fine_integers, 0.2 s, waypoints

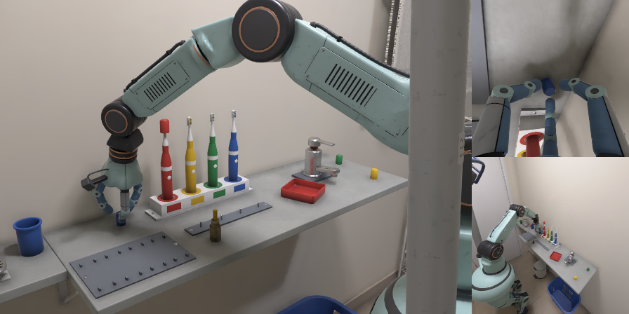R 599 286 35, 26 1 -97, 93 -26 25, 32, tips 0 -24 146, 21 12 146, -21 12 146. Base. Camera -253 635 466, 73 -60 -31, -63 -78 1
59918,28608,3541,23572,18098,3124,3230,0,-2429,14571,2112,1222,14577,-2065,1177,14593,0,0,0

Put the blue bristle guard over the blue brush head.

59920,28609,2342,23581,18084,3132,2571,0,-2134,14594,1771,1051,14621,-1711,1013,14640,-7,9,0
